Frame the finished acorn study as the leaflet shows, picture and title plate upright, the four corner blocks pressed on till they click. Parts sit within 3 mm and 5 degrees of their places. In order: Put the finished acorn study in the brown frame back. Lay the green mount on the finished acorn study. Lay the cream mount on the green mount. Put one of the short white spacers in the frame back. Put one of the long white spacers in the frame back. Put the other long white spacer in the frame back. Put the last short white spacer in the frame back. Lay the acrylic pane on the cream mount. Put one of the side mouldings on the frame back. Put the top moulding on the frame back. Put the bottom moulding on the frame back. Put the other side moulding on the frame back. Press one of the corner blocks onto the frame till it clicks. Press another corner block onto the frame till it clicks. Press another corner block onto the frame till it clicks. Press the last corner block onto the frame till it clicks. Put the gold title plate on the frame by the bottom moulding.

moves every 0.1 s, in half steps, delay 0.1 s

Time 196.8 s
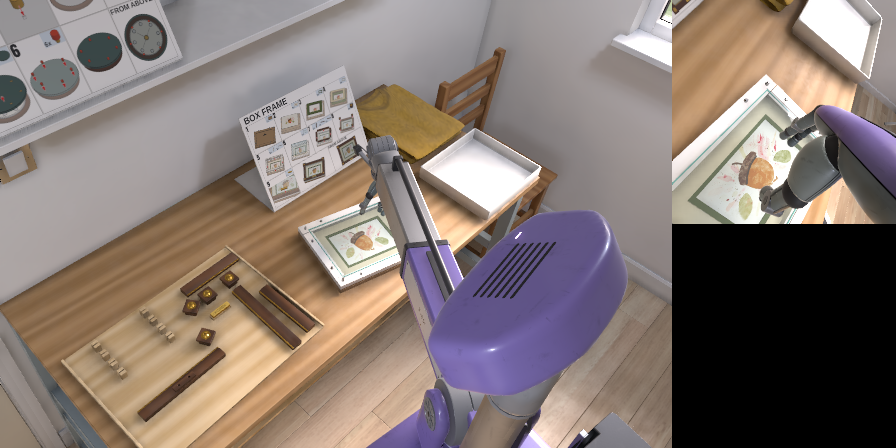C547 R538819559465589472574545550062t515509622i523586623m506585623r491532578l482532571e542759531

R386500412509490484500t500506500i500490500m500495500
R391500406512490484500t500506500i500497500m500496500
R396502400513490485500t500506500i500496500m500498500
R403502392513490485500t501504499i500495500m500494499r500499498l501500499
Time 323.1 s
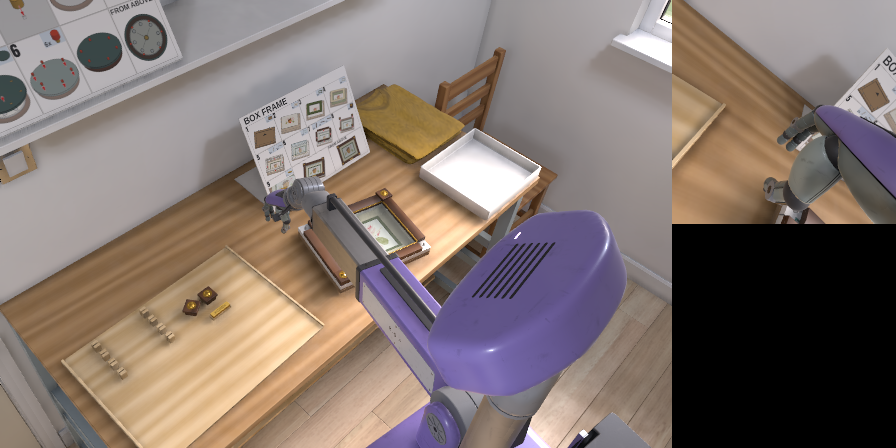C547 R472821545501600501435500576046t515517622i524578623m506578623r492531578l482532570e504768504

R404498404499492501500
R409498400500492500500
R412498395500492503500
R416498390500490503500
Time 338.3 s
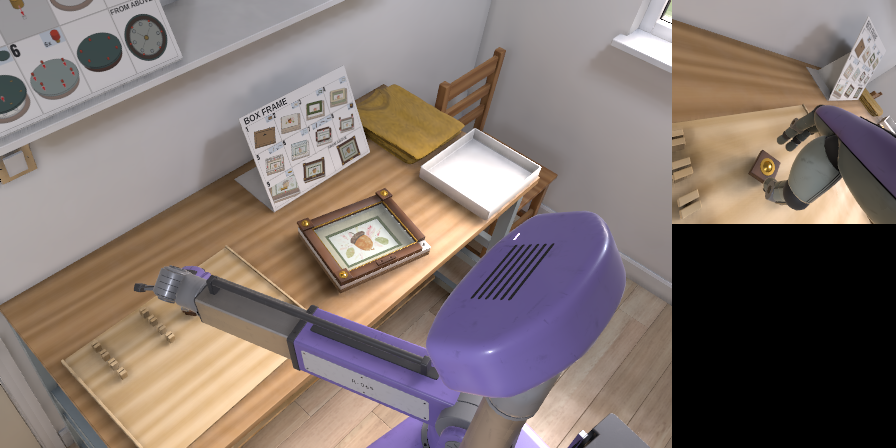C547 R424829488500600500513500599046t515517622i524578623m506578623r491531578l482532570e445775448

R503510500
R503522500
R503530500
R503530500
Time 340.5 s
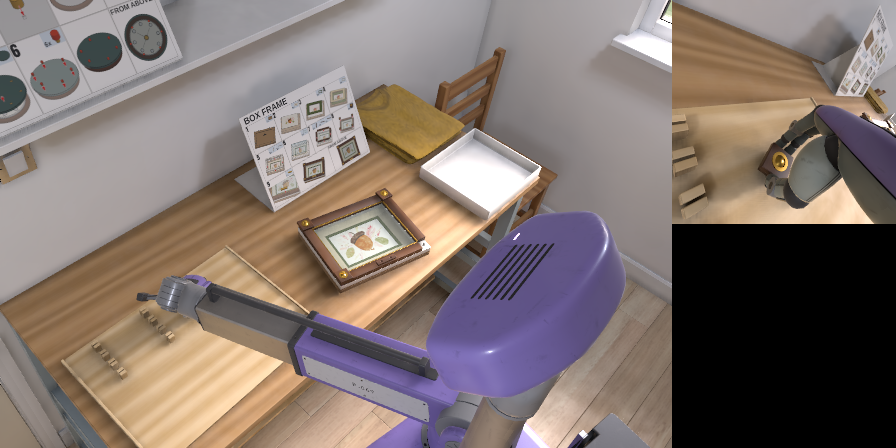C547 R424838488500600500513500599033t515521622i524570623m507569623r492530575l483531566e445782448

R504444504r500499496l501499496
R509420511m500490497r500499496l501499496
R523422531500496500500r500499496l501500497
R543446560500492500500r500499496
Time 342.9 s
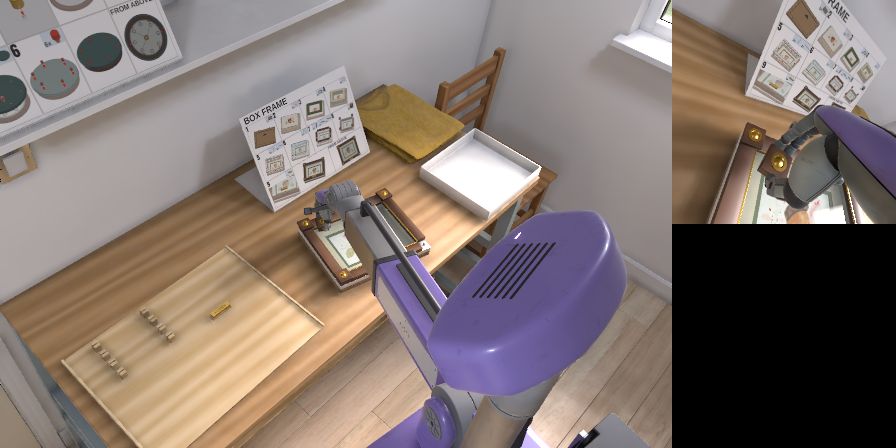C547 R509821552500600501474499597033t515521622i524569623m506569623r492528566l483531558e529767503

R612498509500488500500
R614498505500488500500
R612498501500488500500
R612498495499488499500
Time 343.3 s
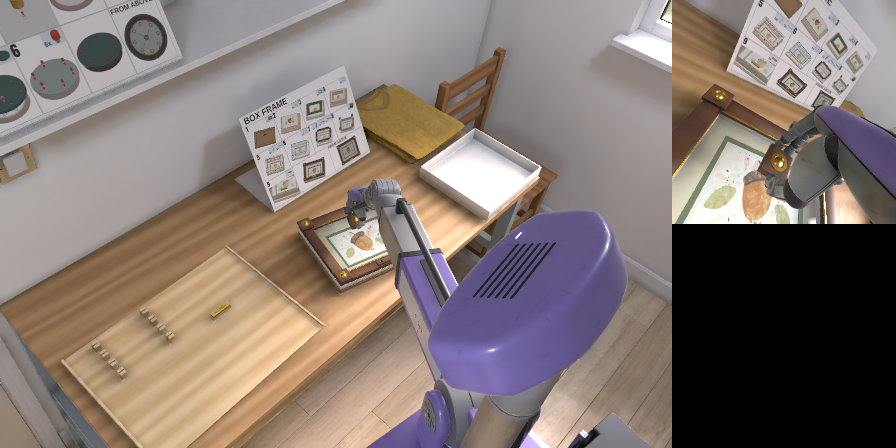C547 R532821555500600501466499594033t515521622i524569623m506569623r492528566l483531558e550767505

R613498491499488499500
R611498484500488500500
R609498480500490500500t500518496r500500497l500500499
R609500474500488500500
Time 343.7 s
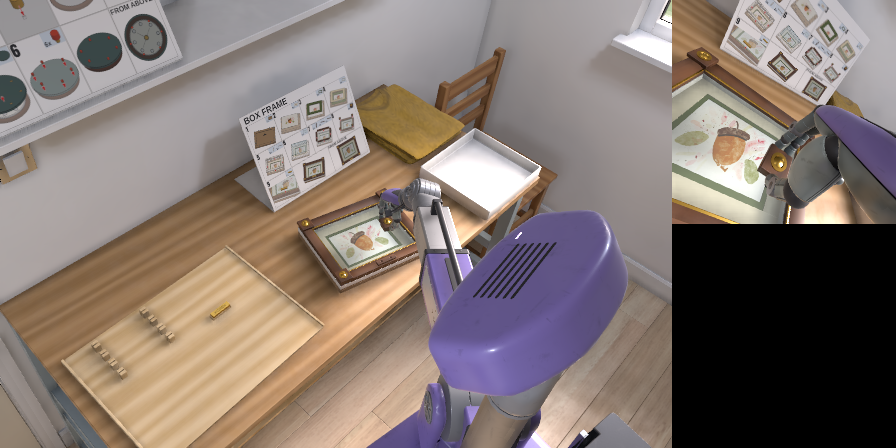C547 R555821554499600501458499591033t515521622i524569623m506569623r492528566l483531558e570767505

R602504473500488500500
R589512472499490499500
R562522478499494499500
R532530488
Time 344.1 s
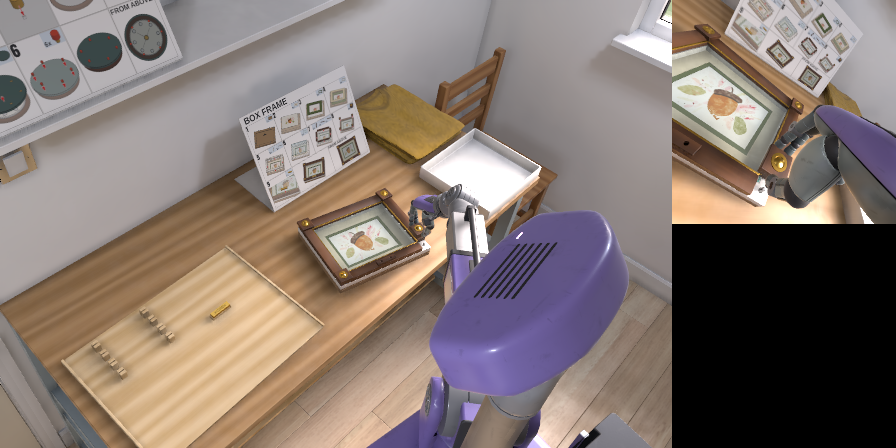C547 R575822549499600501451499587033t514521622i524569623m506569623r492528564l483531556e589768502

R508526497
R500514500
hold
hold
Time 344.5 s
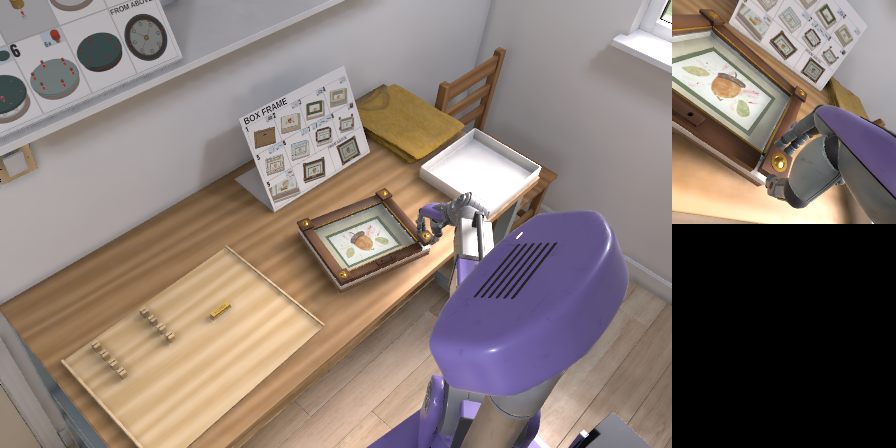C547 R579827548499600500450499586033t514521622i524569623m506569623r492528564l483531556e593772501

hold
Rt502518495r500501499l501500501
R497498497
hold
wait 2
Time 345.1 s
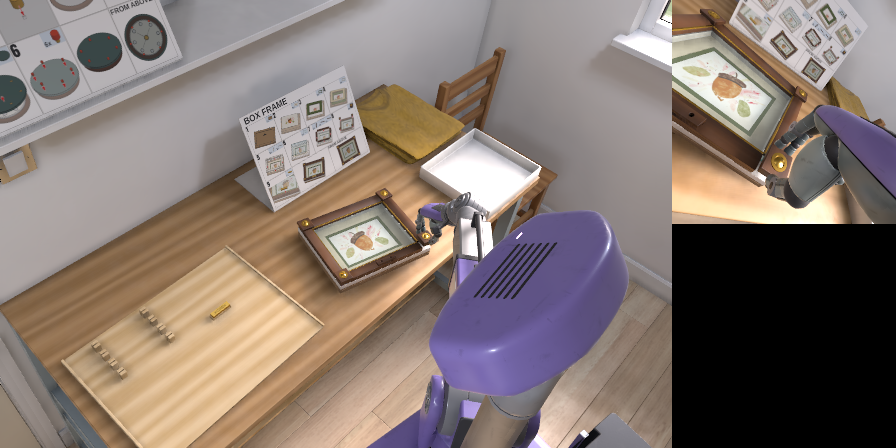C547 R579827547500600500450500587033t514521622i524569623m506569623r493529564l483531556e592772501

hold
R500500500502498504500
hold
R503502500502500504500
hold
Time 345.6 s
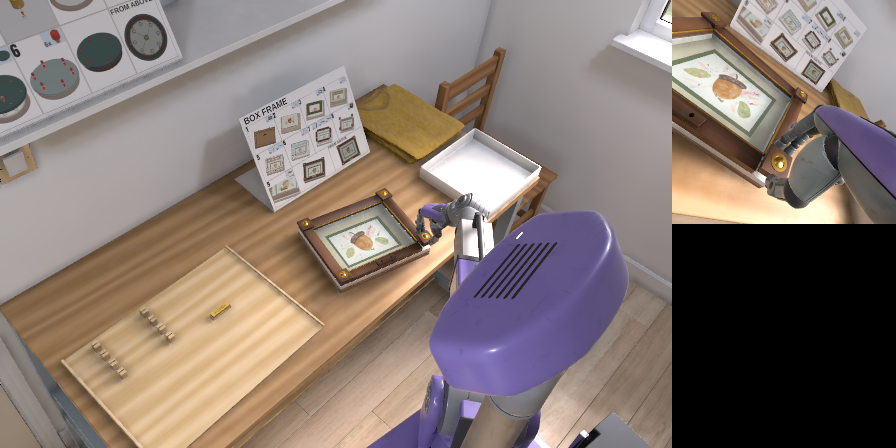C547 R579827548498600501449498586033t514521622i524569623m506569623r493529564l483531556e593773501

R500504500
R499508499
R499510499t503518496i499491498
R499508499
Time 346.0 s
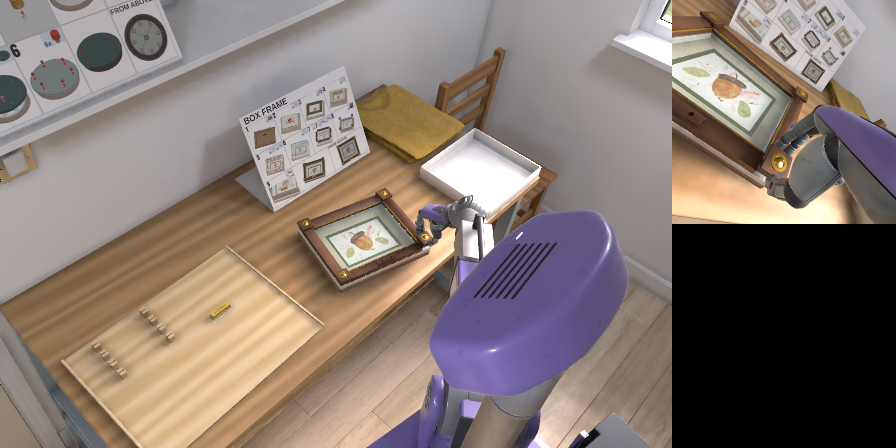C547 R579829548497600501450497586033t514521622i524569623m506569623r493529564l483531556e594774501

R500508500
R501508499
hold
R499502499
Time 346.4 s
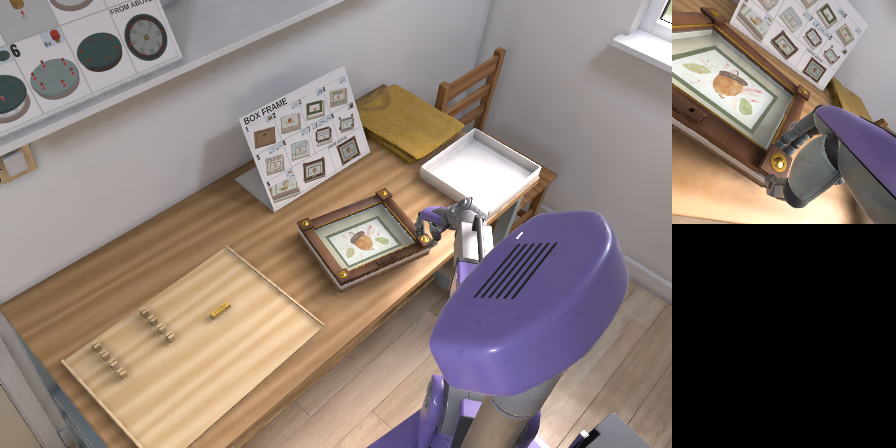C547 R579831548497600501449497586033t515521622i524569623m506568623r493529564l483531556e594776501

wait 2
Rt501514497i499494499m500494498
Rt500505499i500498499m500498499r500500499
R499498499t500499500i500501500m500501500r500500501l501500500
Rr499500500l499500500
Rt500499500i500501500m500501500r500500499l499500500
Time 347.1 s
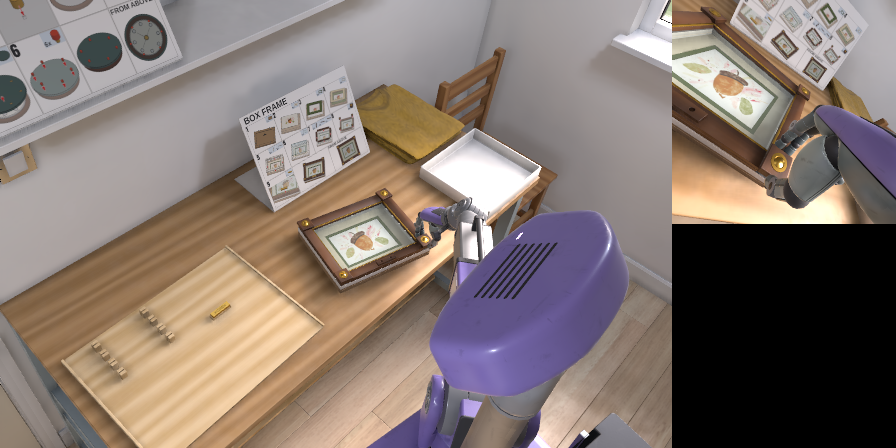C547 R579831548497600501449497586035t515520622i524570623m506569623r493529564l483531556e594776501

Ri500501500m500501500r500500499l500500501
Rt501497500i500503500m500503500l501500500
Rt501494500i500507500m500508500r500500503l500500502
Rt500496500l500500508
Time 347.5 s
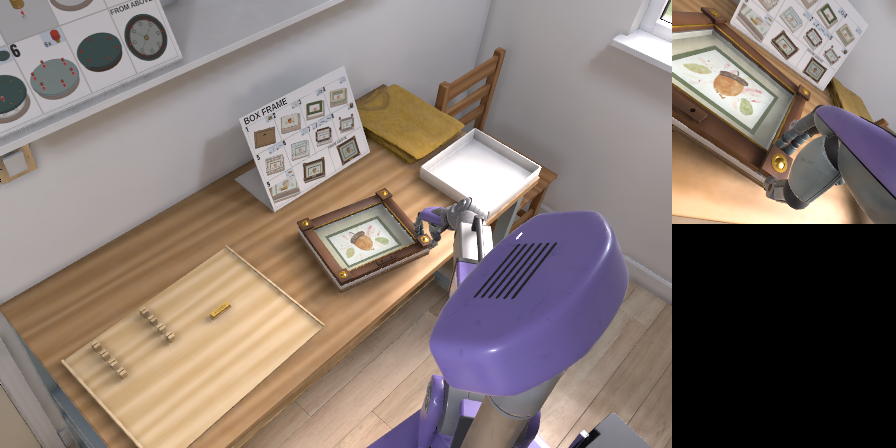C547 R579831548497600501449497586038t515518622i524571623m506571623r493529564l483531556e593776501

R501498499t500499500r499501509l500500506
Rt500503500r499501506l500501509
Rr499501504l500501505
R500494500r500501503
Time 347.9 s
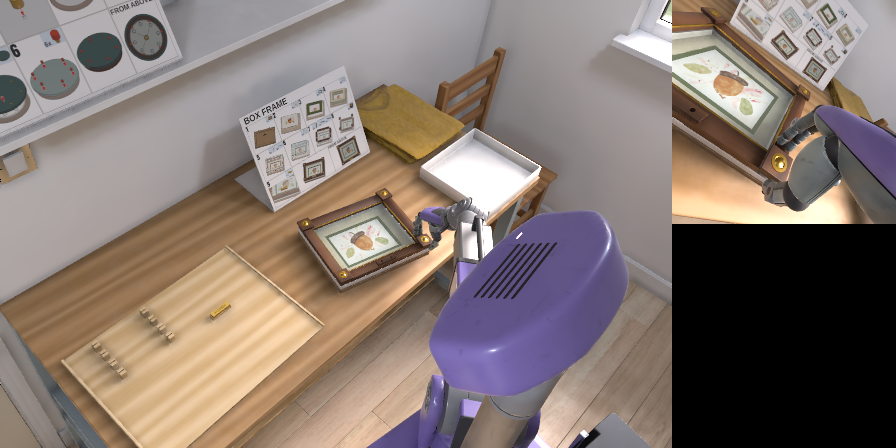C547 R579831548497600501449497586048t515515622i524578623m506578623r492529572l482531563e594776501

R501482499r500501503l500501502
R502470494r500501503l500501502
R509474478500500497500r499501503l500501502
R515486462500500494500l500501504
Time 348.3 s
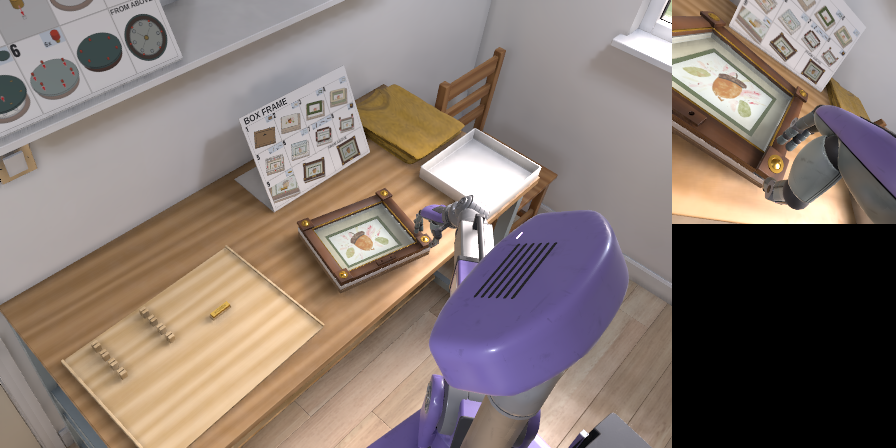C547 R579828547497600501450497586046t515517622i524578623m506578623r492531576l482532567e594773500

R515502465498500496500
R510512477l500500502
R504516490499500499500
R501516496
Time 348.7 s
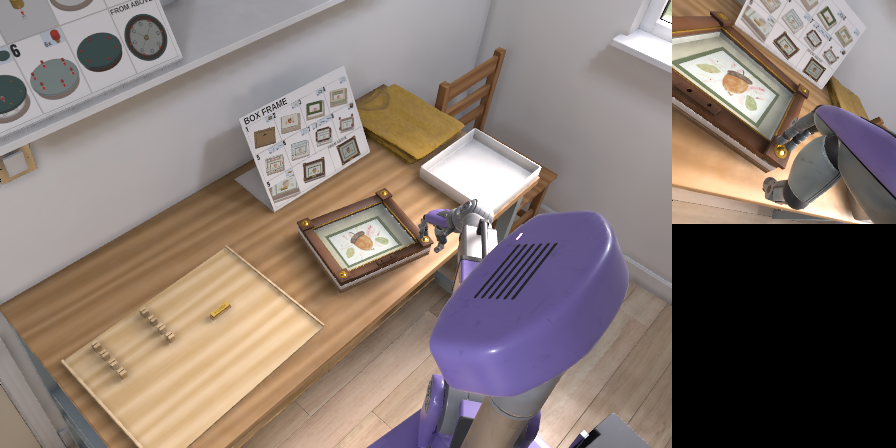C547 R582827541499600501449499586046t515517622i524578623m506578623r491531578l482532570e595773495

R500518497
R500522497
R499522499m500499500
Rm500499501
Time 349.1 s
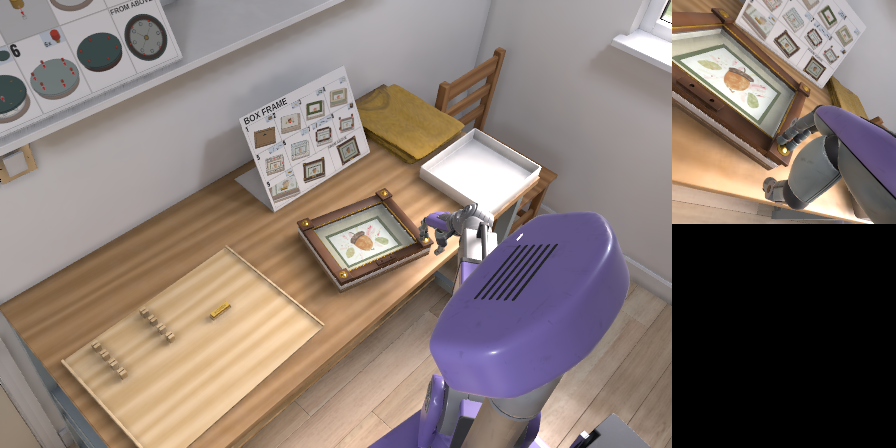C547 R582829541499600502450498586046t515517622i524578623m506578622r491531578l482532570e595774494

Ri500501500
hold
hold
R501498499t500503499i500497500m500502501
R494478500494498498500t500507499i500495500
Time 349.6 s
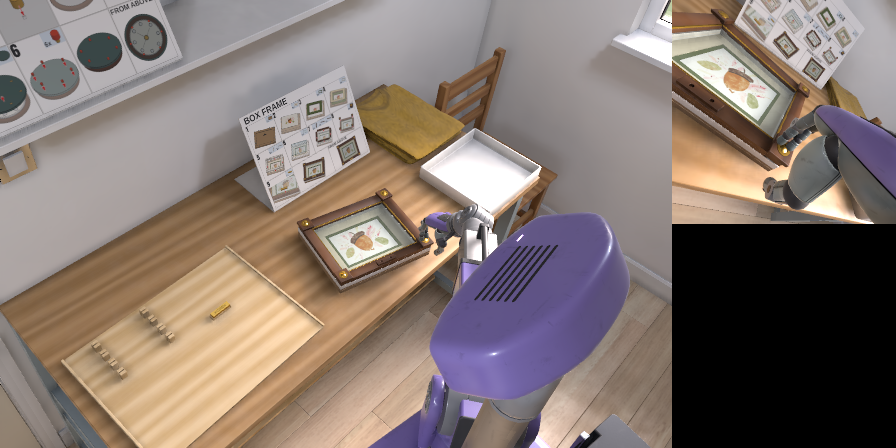C547 R582829541499600503450497586046t515517622i524577623m506578622r491531578l482532570e595775494

R463460505t500510500
R427450507499496499500t500503500i500496500
R393466506499494499500t500503500i500496500
R371486506500492500500t500503500
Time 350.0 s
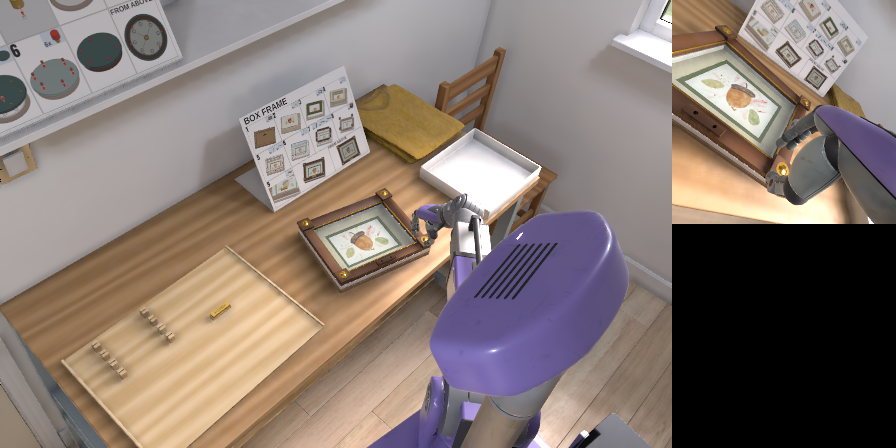C547 R572822542500600501448499585036t515524622i524572623m506580623r491531578l482532570e589768495

R360498501499492501500t500503500i500496500
R359500495499492501500t500501500i500499500m500498500
R359498487501492501500t500506498i500497499m500495499r501499497l501500499
R362498481501492501500t500501500i500499500m500498500r500500499l500500501
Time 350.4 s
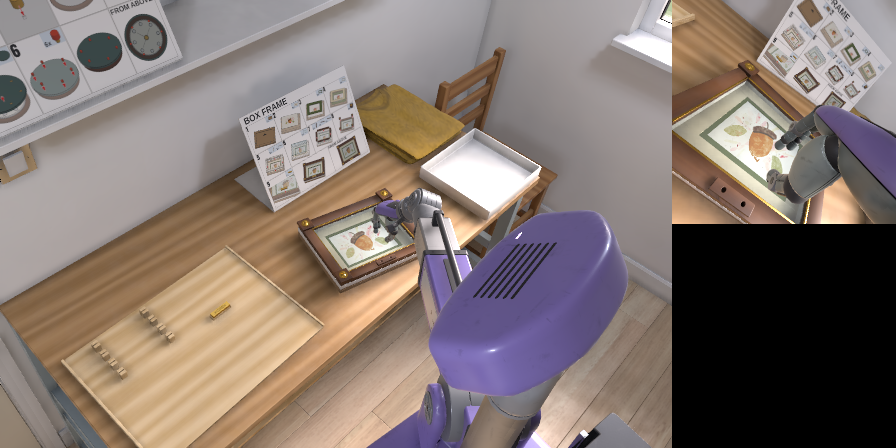C547 R544821541501600500443500582032t515527622i524568623m506579623r491531578l482532570e567767496

R365500474500492503500m500496500
R364500470500492503500m500494501r500500501
R368498462501492501500t500498500i500502500
R367498457500492500500t500506499i500498500m500499500r500500499l501500500
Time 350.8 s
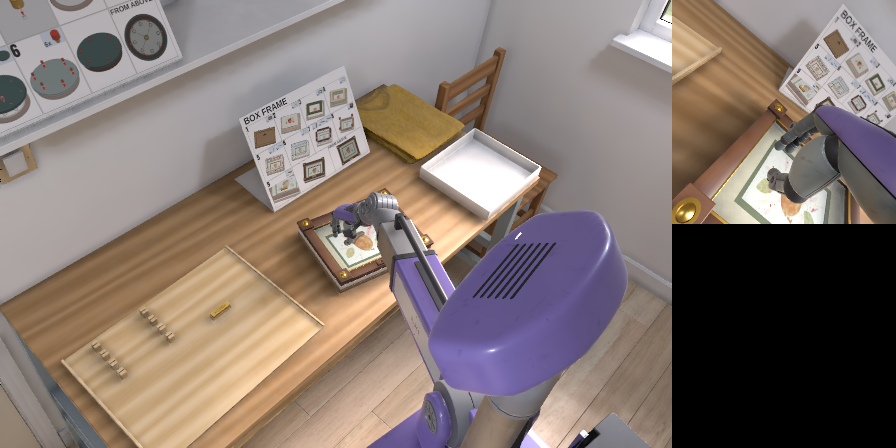C547 R516821536500600500439500579027t515528622i524567623m506573623r491531578l481532570e545767493

R371498449499492501500t499500500i500500501m500499500r500500499l501500500
R371500444500492503500t500499500m500496500
R376500438500492503500t500502499i500499499m500495499
R379498435500492503500t500498501i500500499m500497500
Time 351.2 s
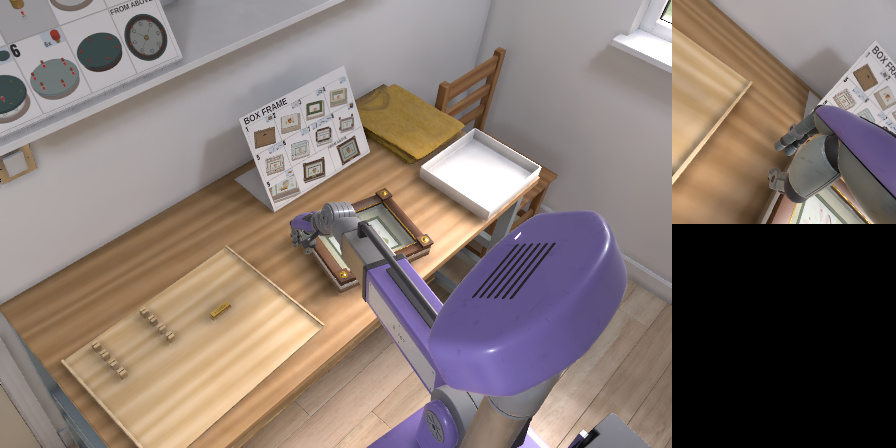C547 R490821525501600501435500576025t515529621i524567623m506570623r491531578l482532570e524767485

R384498429499492501500
R385498422499492501500i500501500
R389498417500492503500t500499500
R392498414500492503500
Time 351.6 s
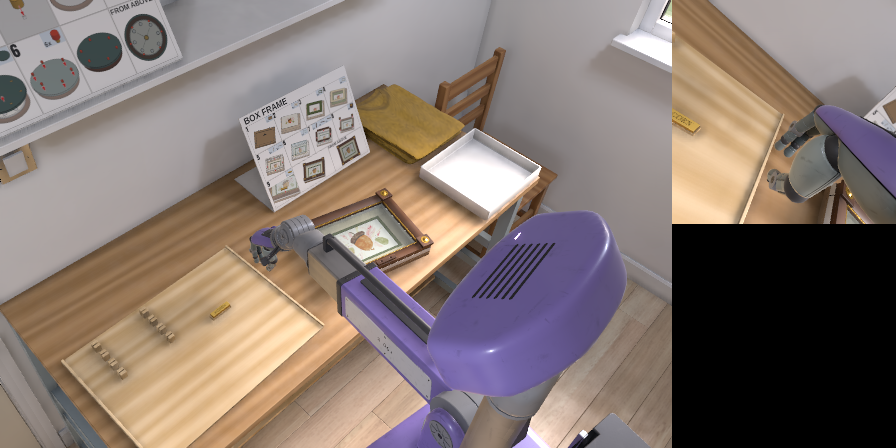C547 R463821508500600501430500572025t515527622i524567623m506568623r491531578l482532570e500767471

R400500411499492501500
R410504412499492501500
R432522429
R456540453499496501500
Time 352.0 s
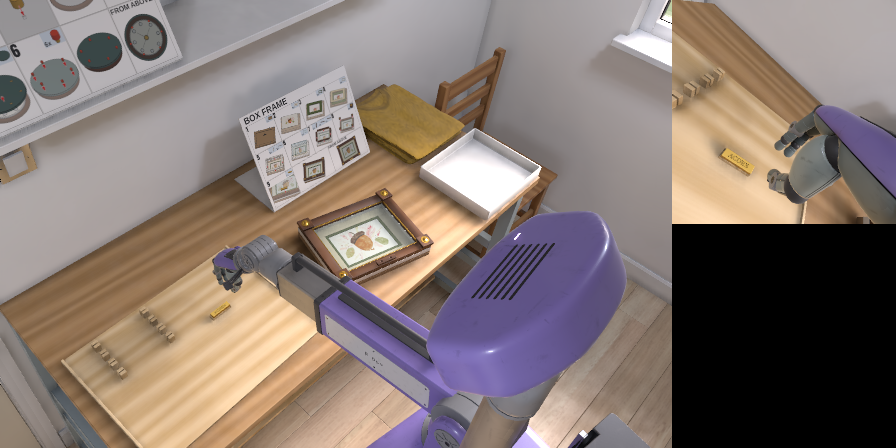C547 R446822492500600501427500568025t515527622i524567623m506568623r491531578l482532570e488767460

R482546478
R497540495
R503524500
R503508500
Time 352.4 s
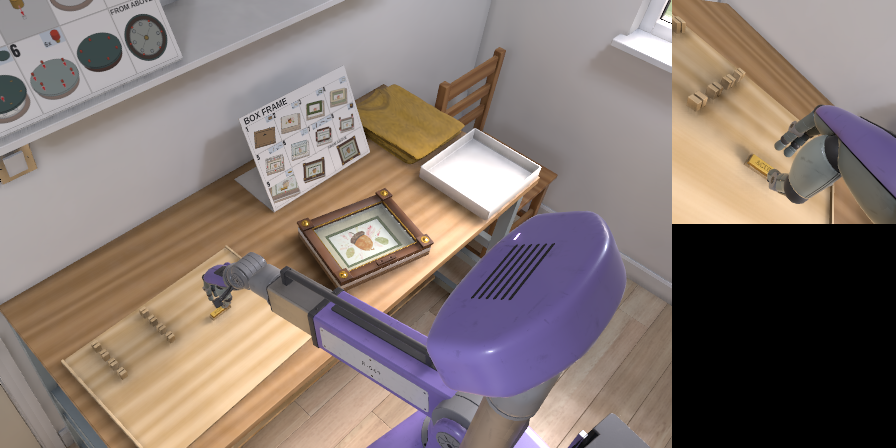C547 R441831488500600500426500568025t515527622i524567623m506568623r491531578l482532570e483774456

hold
hold
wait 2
R504498501
hold
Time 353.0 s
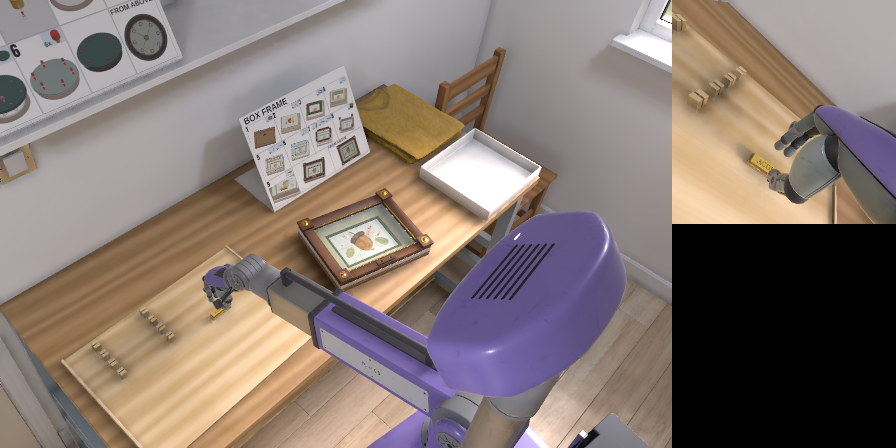C547 R441831488500600500426500567025t515527622i524567623m506568623r491531578l482532570e483775456

R504498501
hold
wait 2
R503510500
R503522500
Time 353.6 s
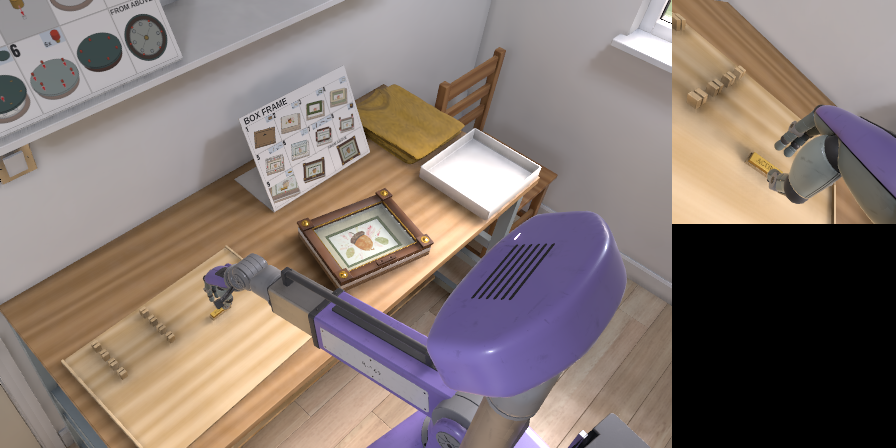C547 R442831488500600500426500568025t515527622i524567623m506568623r491531578l482532570e484775456

R503530500
R501530499
R501526499
R503520500
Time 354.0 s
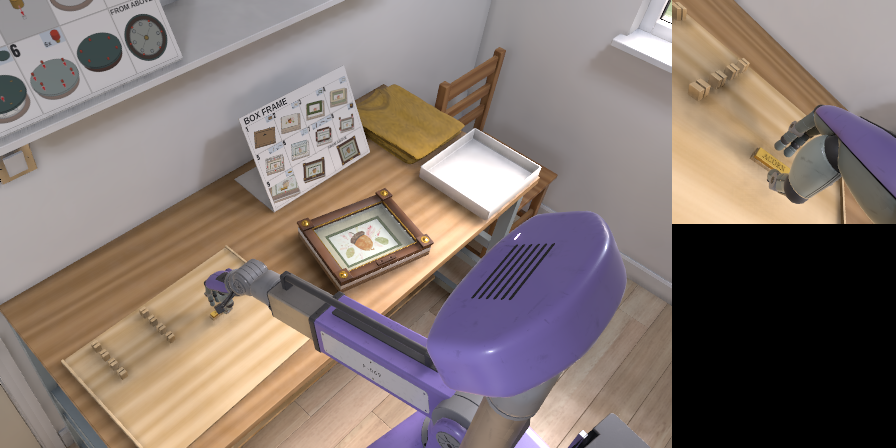C547 R442837488500600500426500568025t515527622i524567623m506568623r491531578l482532570e483780456

R503510500
hold
hold
hold
Rt500504500i500498500m500496500
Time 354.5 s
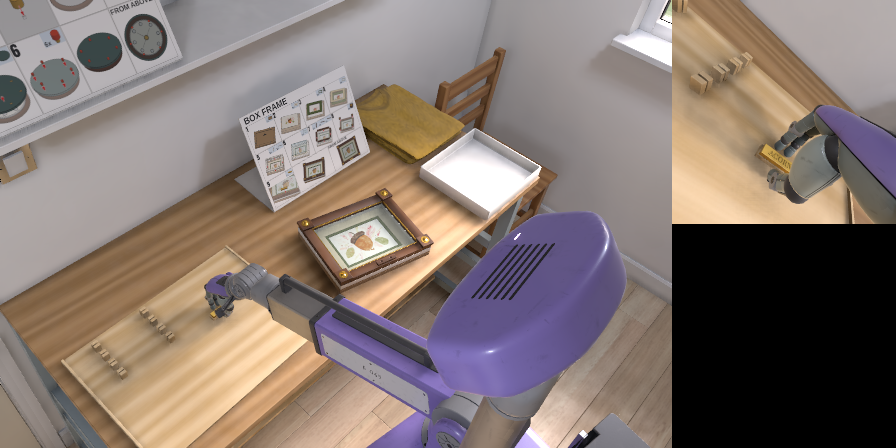C547 R442840488500600500426500568025t515527622i524567623m506568623r491531578l482532570e483783456

Rt500505500i500497500m500495500
Rt500505500i500497500m500495500
Rt500505500i500497500m500495500
Rt500504500i500497500m500495500
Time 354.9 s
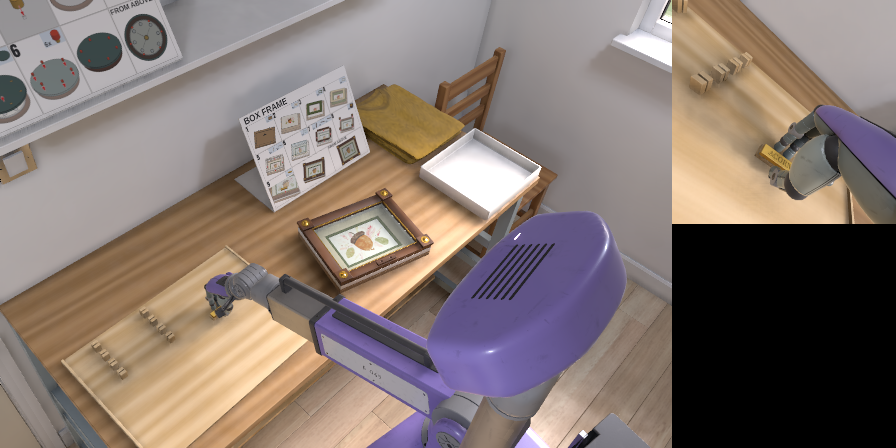C547 R442840488500600500426500568016t515532622i524564623m506563623r491531578l482532570e483783456

Rt500504500i500497500m500495500
Rt500499500i500496500m500500499
R503500500i500496499m500500499
Ri500499500
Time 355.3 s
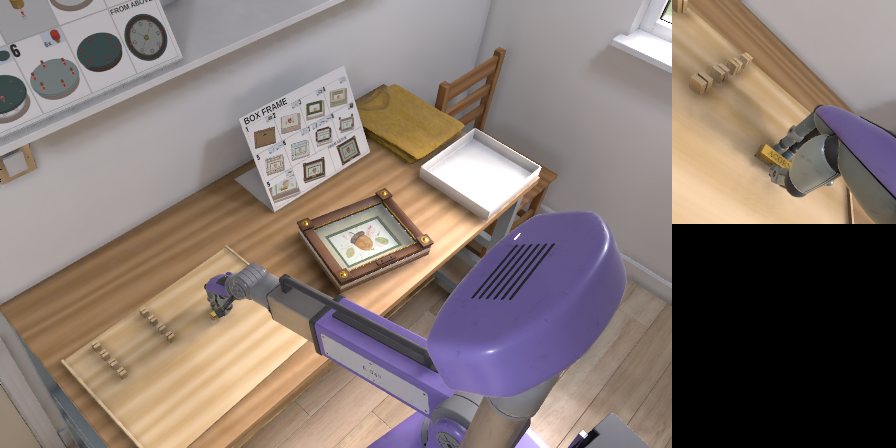C547 R442840488500600500426500567013t515533622i524561623m506561623r491531578l482532570e483783456

Rt501507498i500498500m500495499r500500499
Rt501513496i499495499m500492498r500499496l501500497
Rt502517494i499493498m500490497l502499496
R503488500i498493498r500499496
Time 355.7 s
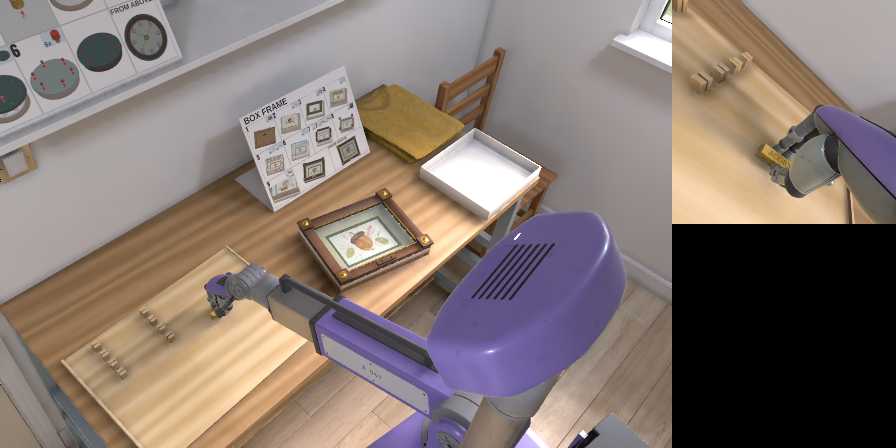C547 R442840488500600500426500568010t515535622i524560622m507560623r491531576l482532568e483783456

R503470500t501514495m499491496r500499496l502499496
R503444500r500499496l501499496
R506420502r500499496l501499496
R522418517501502501500r500499496l501499496
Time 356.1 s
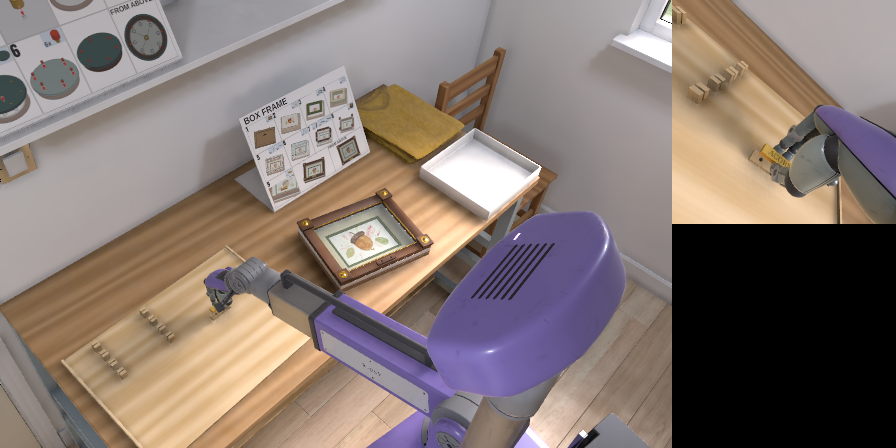C547 R442832488500600500426500568009t515535622i523560622m506559623r492530572l483530563e484778456

R548434540501504501500r500499496l501500497
R570460557500506500500
R584482565500508500500r500499496l500501499
R591494563500508500500
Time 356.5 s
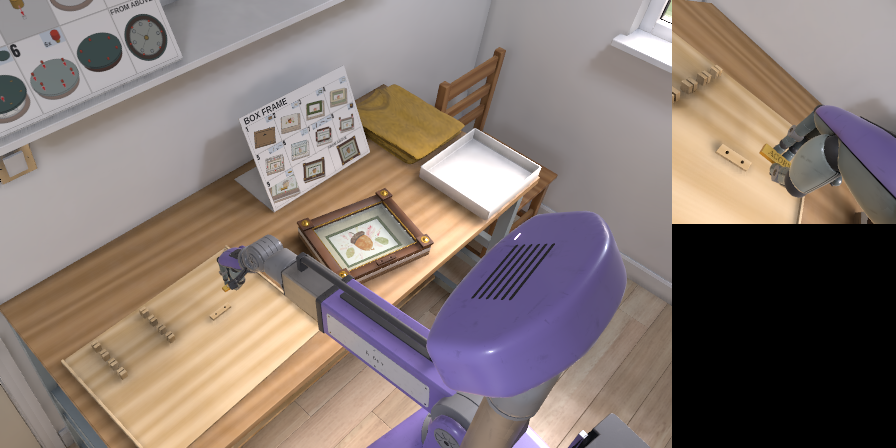C547 R452821496499600500428499570009t515535622i523560622m506559623r492529569l484530559e490767460

R596498561500508500500r500500496l500501499
R595498558501508499500
R597498554501508499500
R598498550501508499500i500494498r500500497l500500499
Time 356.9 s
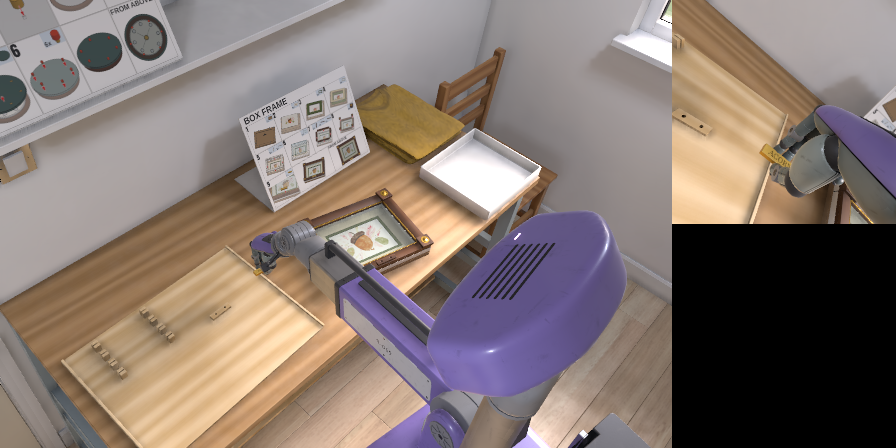C547 R471821509499600500432499574009t515535622i523560622m506559623r492528566l483531557e505767470

R600498547500508500500
R603498544500508500500
R604498539501508499500
R607498534501508499500
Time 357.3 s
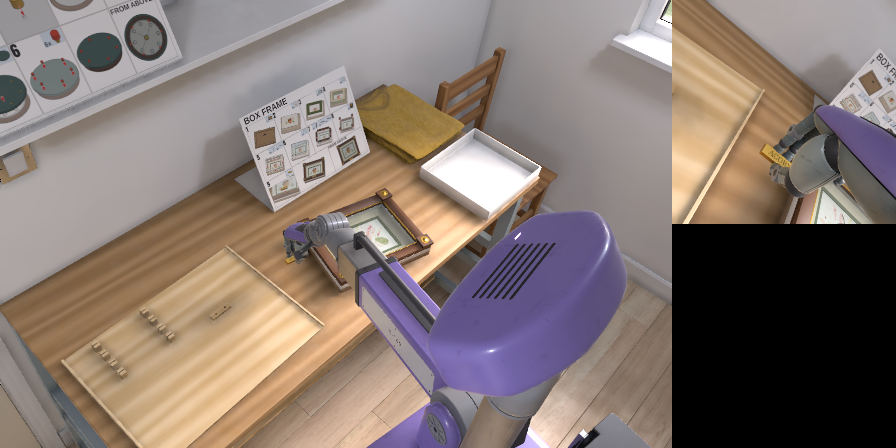C547 R491821519499600500436499577009t515535622i524560622m506559623r492528564l483531556e521767477

R605498529499508499500
R606500528499508499500
R609498525501508499500
R609498519501508499500
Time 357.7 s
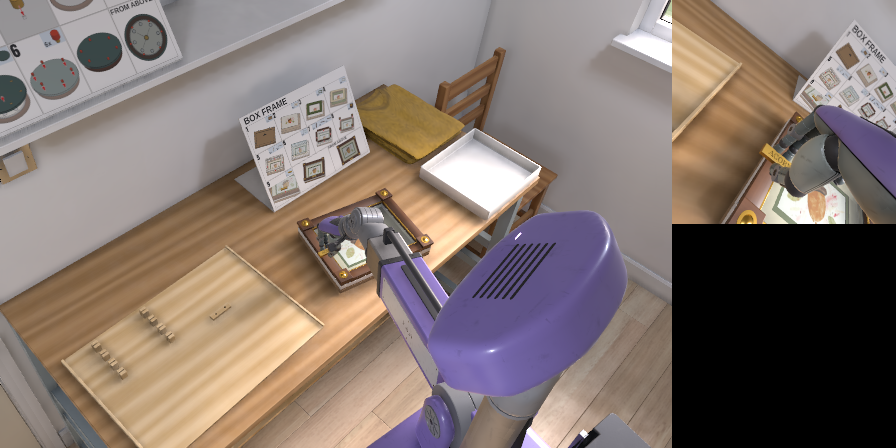C547 R513821525499600500441499581009t515535622i524560622m506559623r492528564l483531556e538767481

R608498514501508499500
R610500509499510499500
R611498505499510499500
R602504503501508499500
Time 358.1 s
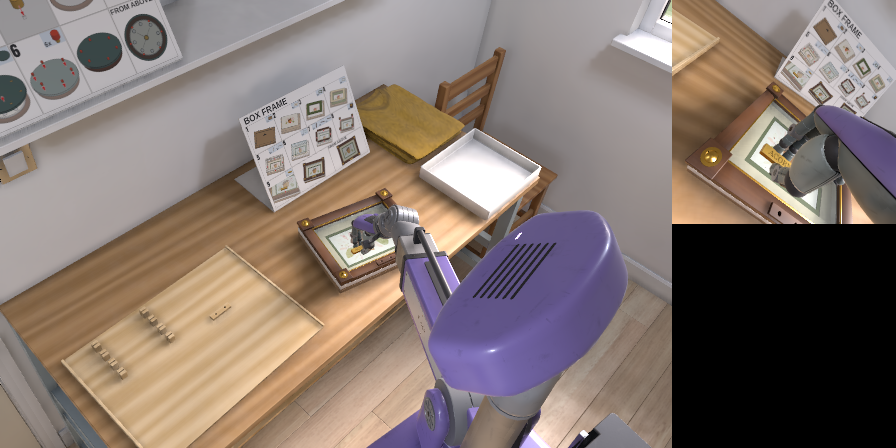C547 R535821528499600500446499584009t515535622i524560622m506559623r492528564l483531556e555767482

R588514501501506499500
R561524498
R531532498499502499500
R508528500
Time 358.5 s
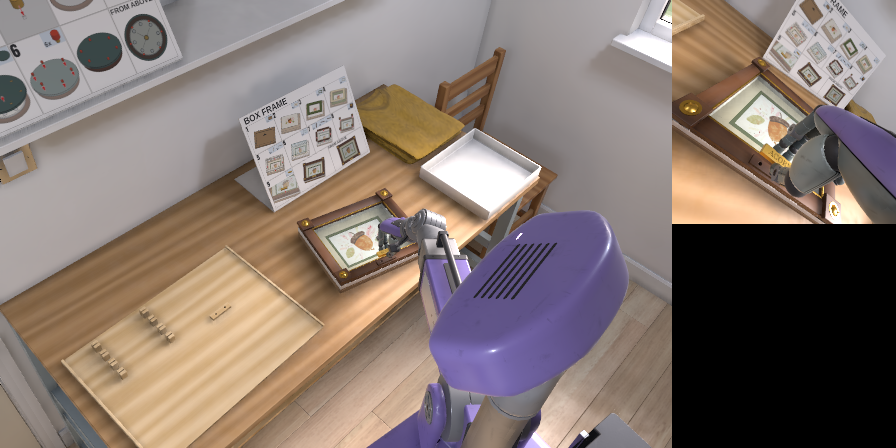C547 R551825529499600501449499586009t515535622i524560622m506559623r492528564l483531556e569769482

hold
hold
hold
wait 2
R499500499
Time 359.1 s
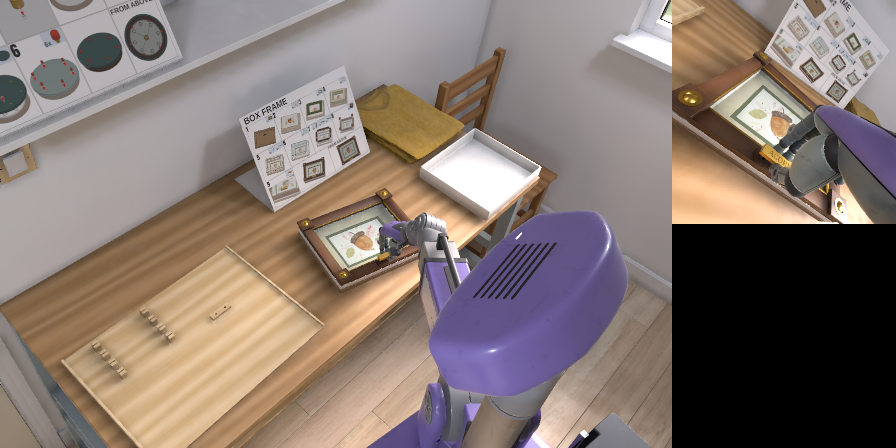C547 R551827529500600500449500586009t515535622i524560622m506559623r492528564l483531556e569772482

hold
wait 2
R499498499500498500500
R499500499501494499500
R500502500501494499500t500515494i499495499m499491496
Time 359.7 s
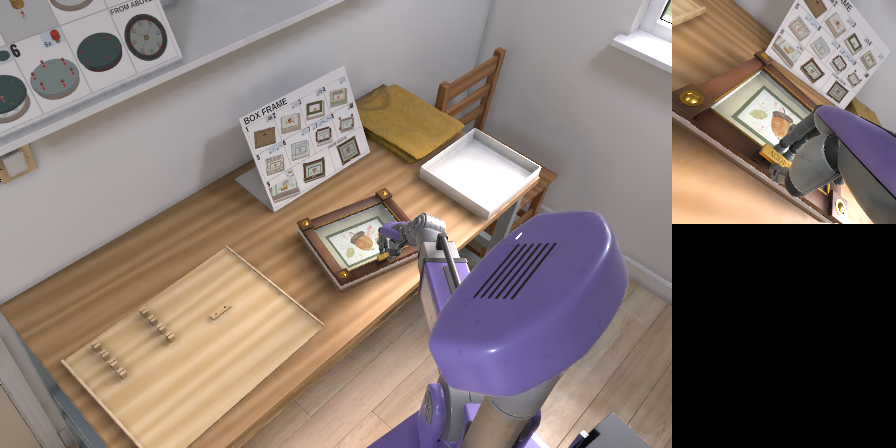C547 R551828529500600500448500586009t515535622i524560622m506559623r492528564l483531556e569772482

R501508499
R501510499
R500510500
R500510500
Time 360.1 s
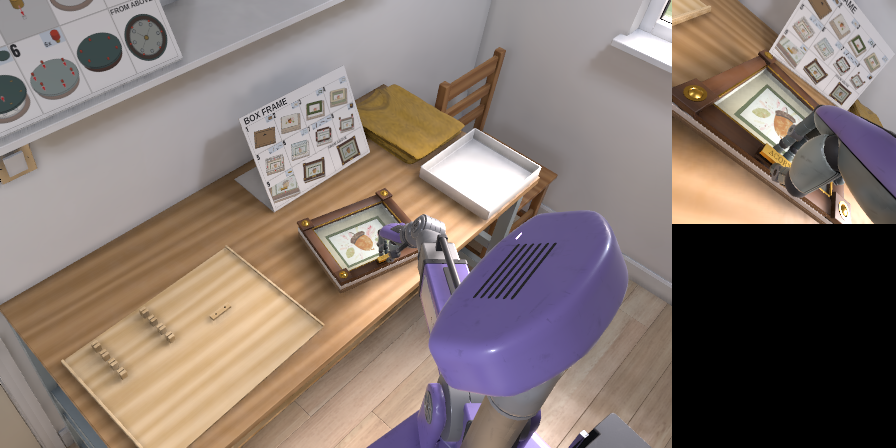C547 R551829529500600501446500584009t515536622i524561622m505559623r492528564l483531556e569773482

R500510500
R500508500
hold
R500498500
hold
